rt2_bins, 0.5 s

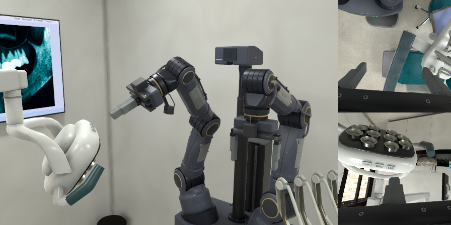R 578 -78 1514, 80 -35 -48, 29 93 -20, 0. L 318 202 1374, 0 0 -100, 0 100 0, 110. Camera 1097 531 1666, -76 -62 -19, -63 77 0

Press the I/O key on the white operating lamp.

0 150 112 119 128 128 128 255 128 128 128 128 128 128 0
